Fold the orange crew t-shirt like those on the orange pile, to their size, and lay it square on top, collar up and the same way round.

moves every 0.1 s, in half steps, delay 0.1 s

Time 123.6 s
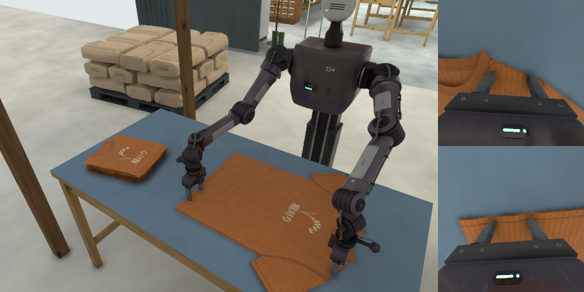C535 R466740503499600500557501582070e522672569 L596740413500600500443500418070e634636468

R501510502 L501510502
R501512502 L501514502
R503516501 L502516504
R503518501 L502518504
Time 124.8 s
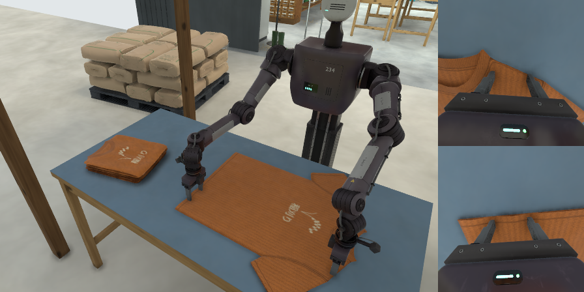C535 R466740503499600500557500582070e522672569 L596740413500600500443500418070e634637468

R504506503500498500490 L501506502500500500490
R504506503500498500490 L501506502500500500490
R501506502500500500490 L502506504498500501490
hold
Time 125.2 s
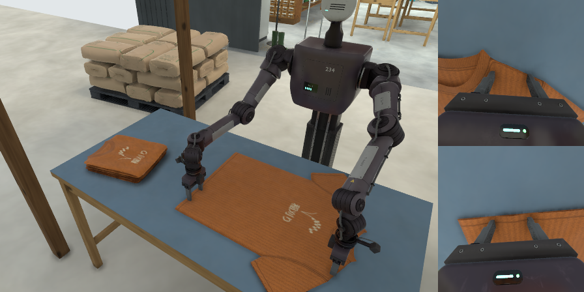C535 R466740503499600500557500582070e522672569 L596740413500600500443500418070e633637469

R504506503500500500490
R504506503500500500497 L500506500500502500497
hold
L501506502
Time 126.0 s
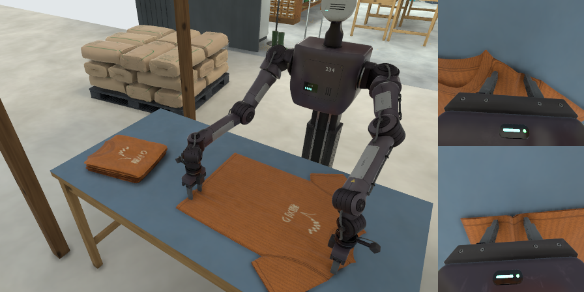C535 R466740503499600500557500582055e522672569 L596740413500600500443500418057e634636468

hold
hold
R502506504500500500490 L501506502500500500490
hold
hold
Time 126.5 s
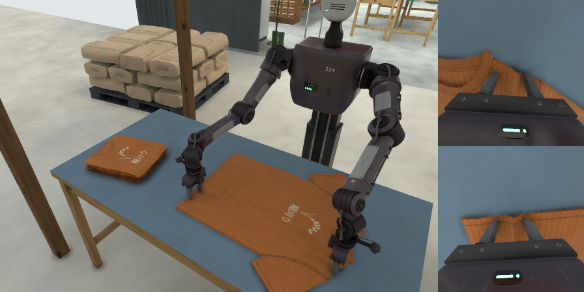C535 R466740503499600500557500582057e522672569 L596740413500600500443500418057e634637468

hold
R503506501500500500497 L504506503498500501492
hold
hold
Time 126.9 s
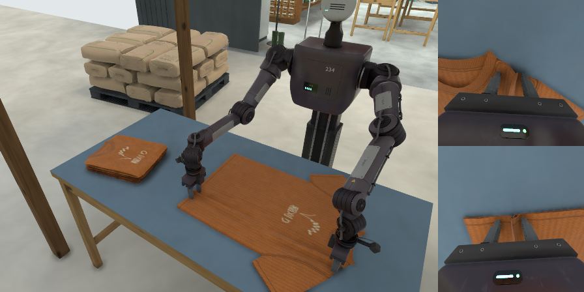C535 R466740503499600500557500582045e522672569 L596740413499600500443499418044e634636468

R502506504
hold
hold
L503506501500500500503
hold
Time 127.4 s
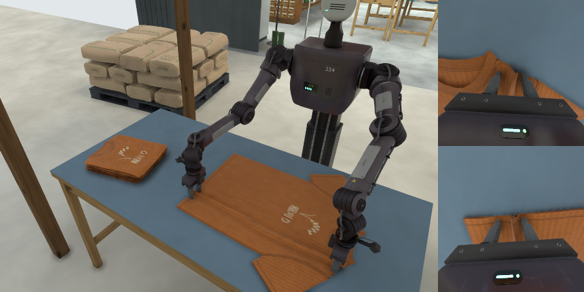C535 R466740503499600500557500582045e522672569 L596740413499600500443500418044e635636468

hold
R504506503500498500490 L504506503499500498490
R504506503500498500490 L502506504499500498490
R502506504500500500490 L502506504500500500490
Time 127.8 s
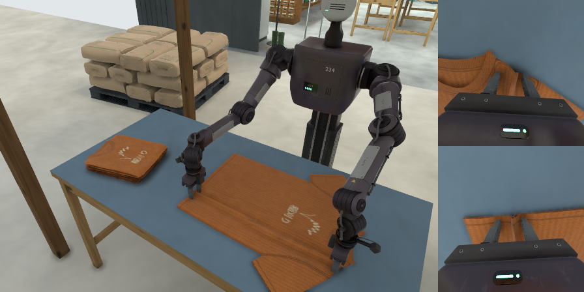C535 R466740503499600500557501582045e522672569 L596740413500600500443500418047e634636468

R502506504500500500490 L502506504500500500490
R501506502500500500490
R501506502499500498495 L504506503500500500490
R504506503499500498503
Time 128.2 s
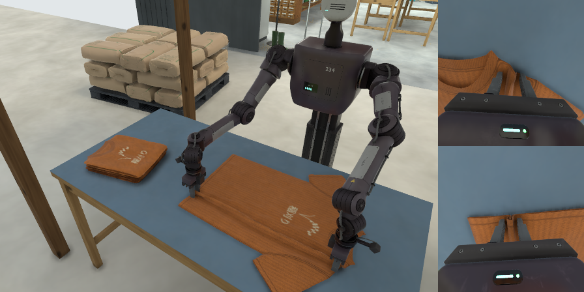C535 R466740503499600500557501582025e522672569 L596740413500600500443500418037e634637468

R504506503
L501506502498500501495
hold
hold
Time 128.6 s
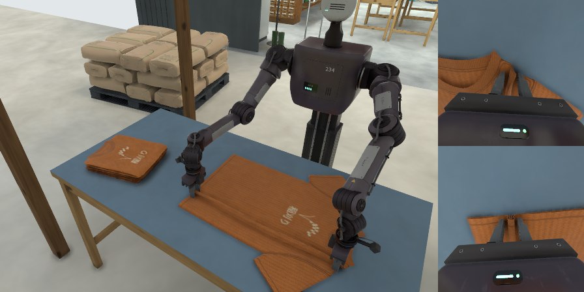C535 R466740503500600499557501582028e522672569 L596740413499600500443500418027e634636468

hold
R502506504502500499490 L501506502499500498490
R502506504502500499490 L501506502499500498490
R502506504500500500490 L502506504500500500496
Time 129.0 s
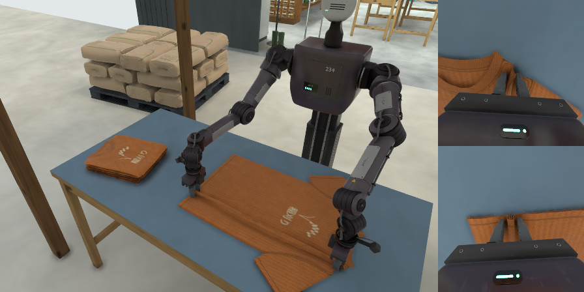C535 R466740503500600500557500582028e522672569 L596740413500600500443500418017e634636468

hold
R504506503500500500490
hold
hold
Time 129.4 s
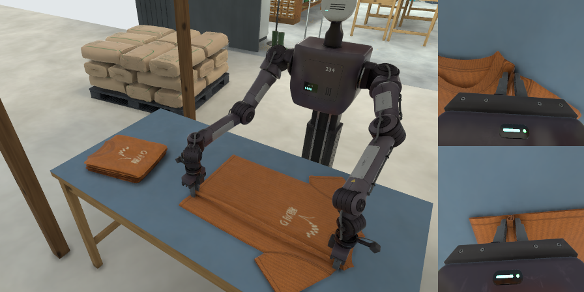C535 R466740503500600499557501582018e522672569 L596740413500600500443500418013e634636468

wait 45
R501506502500500500493 L502506504500500500493
R501506502500500500493 L502506504500500500493
R504506503502498499493 L501506502500502500493
hold
R502506504500500500500
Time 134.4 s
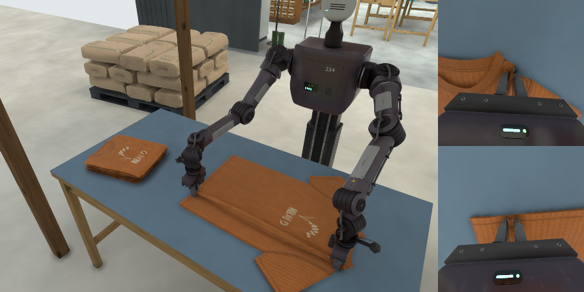C535 R466740503500600500557500582014e522672569 L596740413500600500443500418010e634636468

hold
hold
hold
L504506503500500500490
hold
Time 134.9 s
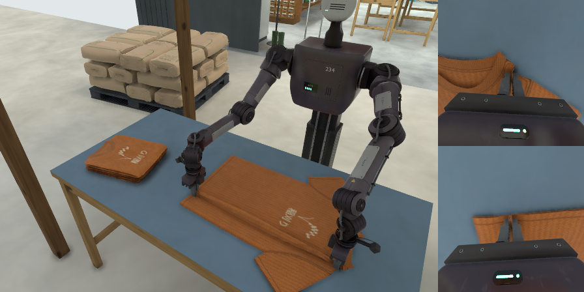C535 R466740503499600500557501582006e522672569 L596740413500600500443500418005e634636468

hold
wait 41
R504498503 L504500503
R504490503 L504490503
R502476504 L502474504
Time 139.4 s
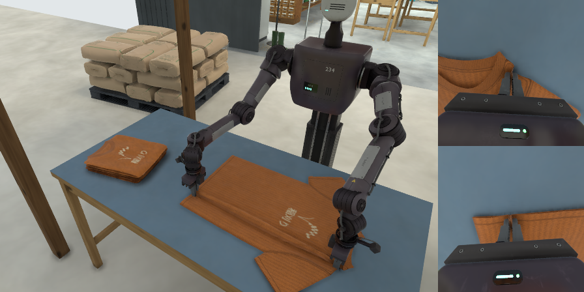C535 R466740503500600500557501582006e522673569 L596740413500600500442500418004e635636468

R501462502 L502460504
R503452501498500501500 L504454503498500501500
R503448501496500502500 L504448503496500502500
R501446502494500505500 L503446501493498504500
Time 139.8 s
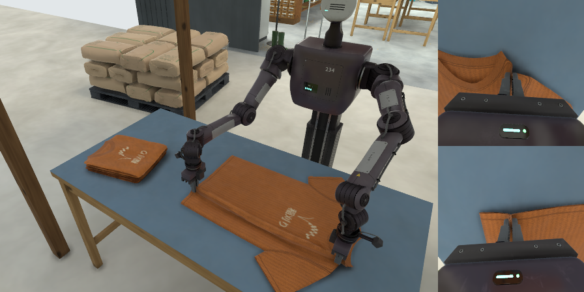C535 R467732503499600499557501582006e524673568 L596732413499600499442499418004e640630466

R501446502492500506500 L501446502492498506500
R502448504492500506500 L502446504490500507500
R503448501490500507500 L501448502490500507500e543462496
R501446502490500507500 L501448502490500507500e539464498
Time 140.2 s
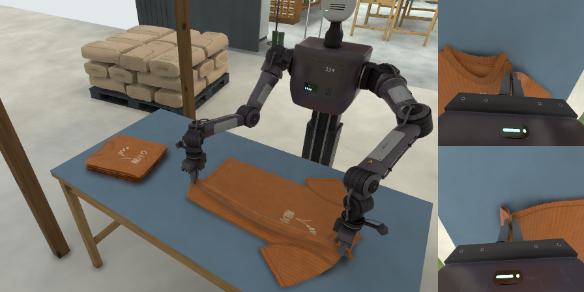C535 R467720503495600494557508582006e529676567 L596720413495600493443492418004e651622463

R499448503490500507500 L501446502490500507500e540474500
R501448502490500507500e518502487 L501446502490500507500
R502448504489500505500 L501448502490500507500
R501446502490500507500 L501448502490500507500
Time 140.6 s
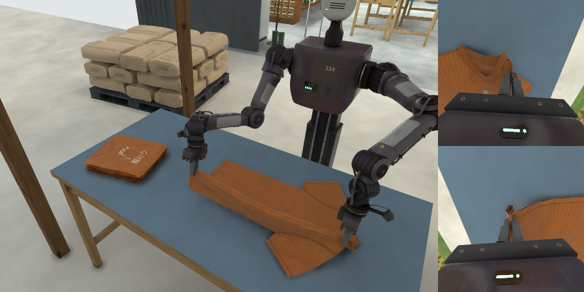C535 R467708503489598486556518581006e533677565 L596708413490598485444482419004e661616463

R500444500488500508500 L501444502487500509500e537474506
R501446502485500510500 L501446502485500510500
R501446502486500512500 L500446500485500510500
R500448500486500512500 L499446498486500512500
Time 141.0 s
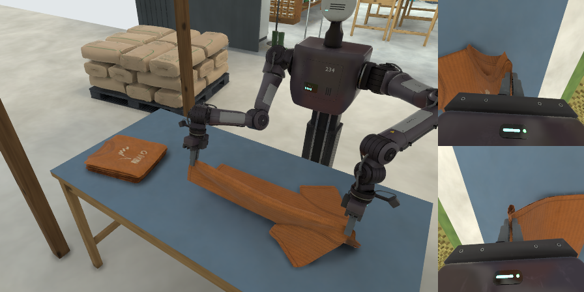C535 R467696503483596476554529579006e538677561 L596696413484596476445471421004e670611465

R497446499485500510500 L499446498486500512500
R497446499485500510500 L499446498485500510500
R499446498485500510500 L499446498485500510500
R499450498487500509500 L497450499485500510500
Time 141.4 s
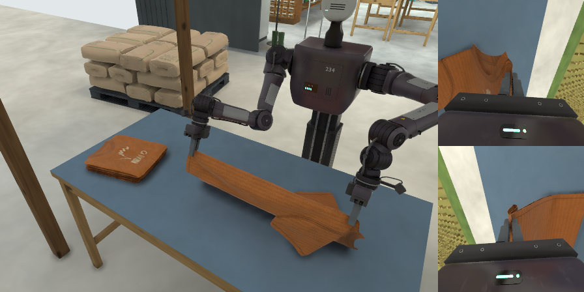C535 R466684502476591466551542575006e542676558 L596684412476591466448458425004e679609467

R498458501488500508500 L497458499487500509500
R498470501490500507500 L500468500492500506500
R500478500494500505500 L500478500496500504500
L500488500496500502500
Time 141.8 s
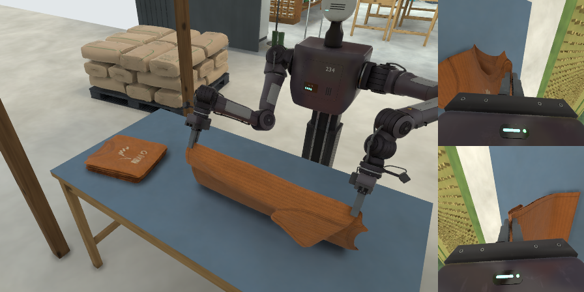C535 R466675502470585457549552570005e544675556 L596675412470586458451448430004e684608469

L501496502
R499500503
hold
hold
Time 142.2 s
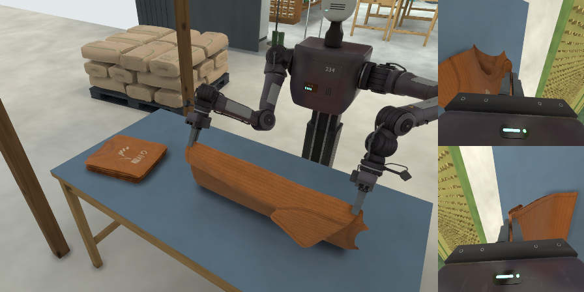C535 R466673501469585457548553570005e544675556 L596673411470585457452447430004e685608469

hold
hold
R500500504
hold
R502500504
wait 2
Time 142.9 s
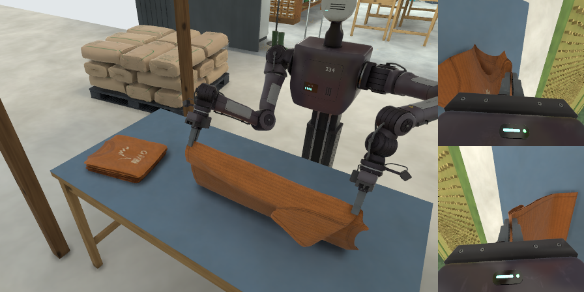C535 R466673502469585457548553570005e544675555 L596673412470585457452447430004e685608469

R498492501496500502500 L498494501496500502500
R496486497493500504500 L496486497493500504500e501492502
R496476496492500506500 L496476496490500507500
R495468494490500507500 L494468492488500508500
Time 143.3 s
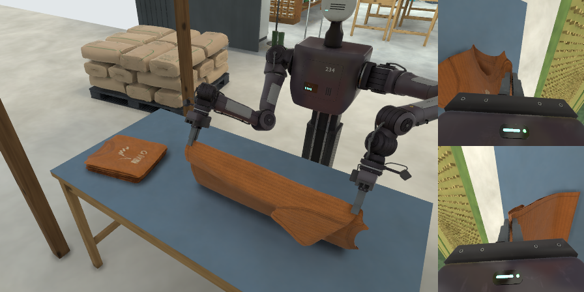C535 R466672501468583455547555569005e544675555 L595672411469584455452445431004e685607470

R493462490487500509500 L494462487487500509500
R491458487485500510500 L490458489486500512500
R489456488483500511500 L490456489484500513500
R490456489484500513500 L491454487483500511500
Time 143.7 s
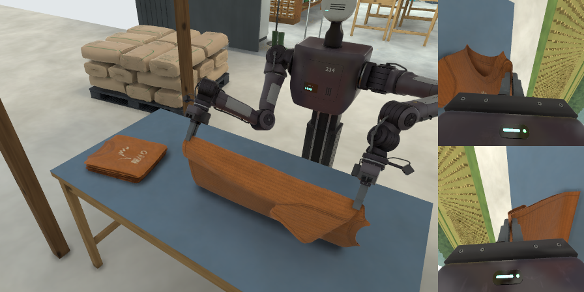C535 R464664498463577447543564563005e543674555 L593664408463576447457436437004e689607471

R492458488484500513500 L491456487483500511500
R492458488483500511500 L491456487483500511500
R490456489483500511500 L489456488483500511500
R490456489485500510500 L490456489485500510500
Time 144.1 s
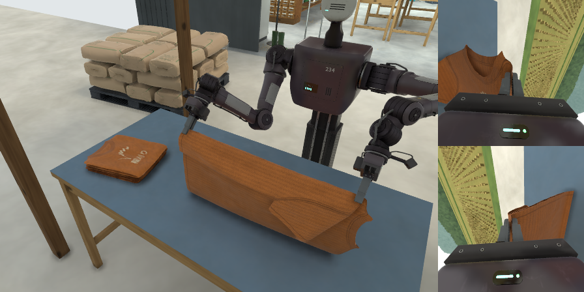C535 R462654495457566438537575554005e541674556 L591655405457566438462425446004e692608473

R490462489487500509500 L493460490488500511500
R493466490487500509500 L493464490488500511500
R496476496490500507500 L495474494490500507500
R497484499494500505500 L496482497493500504500e501494502
